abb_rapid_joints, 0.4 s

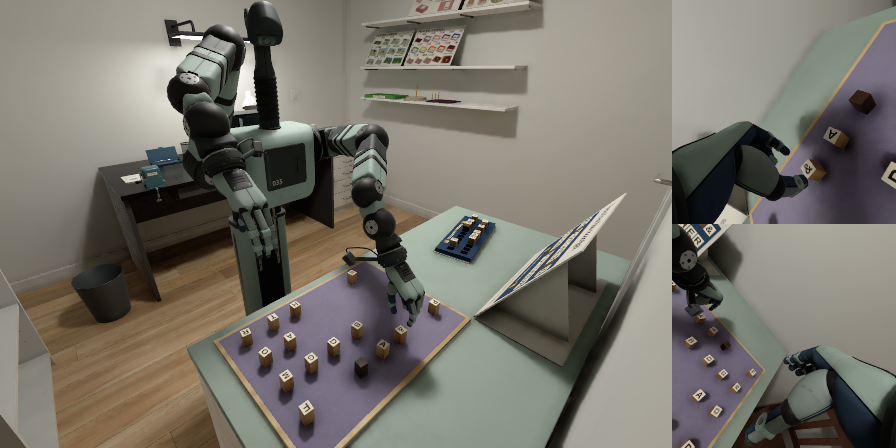R joints 165 -13 -38 115 -39 -18 -2, 483 -293 302, 0 0 -100, 100 0 0, 81, tips 13 -10 103, 18 89 104, 3 90 105, -11 90 102. L joints 105 -11 54 56 49 1 -21, 632 -57 83, 1 1 -100, -99 11 0, 20, tips 13 -17 105, 13 -62 106, 6 -36 62, -8 -34 55. Torso joints 692. Base. Camera 924 -498 561, -67 59 -45, 66 75 -1
T_ROB_R: MoveAbsJ [164.7,-13.4,-37.8,114.8,-39.0,-18.2,-2.3], vmax, fine, tool0;
T_ROB_R: g_MoveTo 80.6;
T_ROB_R: Set_thumb [12.5,-10.3,103.3];
T_ROB_R: Set_index [17.8,89.0,104.3];
T_ROB_R: Set_middle [3.3,89.6,105.3];
T_ROB_R: Set_ring [-10.5,89.9,102.2];
T_ROB_L: MoveAbsJ [105.2,-11.4,53.8,55.9,49.2,0.9,-21.5], vmax, fine, tool0;
T_ROB_L: g_MoveTo 19.8;
T_ROB_L: Set_thumb [12.8,-16.7,104.7];
T_ROB_L: Set_index [12.6,-62.0,105.6];
T_ROB_L: Set_middle [5.6,-36.2,62.1];
T_ROB_L: Set_ring [-8.3,-33.7,55.2];
Set_torso [692.3];
Set_base [0.0,0.0,0.0];

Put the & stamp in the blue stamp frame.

T_ROB_L: MoveAbsJ [105.4,-10.9,53.9,56.7,49.2,1.2,-21.3], vmax, fine, tool0;
T_ROB_L: g_MoveTo 19.4;
T_ROB_L: Set_thumb [12.5,-16.8,104.9];
T_ROB_L: Set_index [12.5,-61.9,105.5];
T_ROB_L: Set_middle [5.6,-36.2,62.3];
T_ROB_L: Set_ring [-8.3,-33.5,55.0];
